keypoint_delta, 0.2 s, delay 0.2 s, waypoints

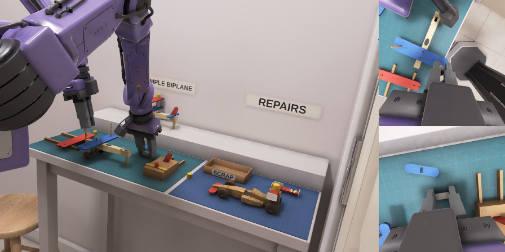R -93 391 981, 14 94 31, 91 0 -41, 29. L -254 287 890, 24 97 -5, -19 0 -98, 11. Base. Camera 409, 3 29 96, 99 -10 0

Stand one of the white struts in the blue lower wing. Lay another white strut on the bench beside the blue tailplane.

R500500501509500494491500502 L500530501501501512497501490 B500500500
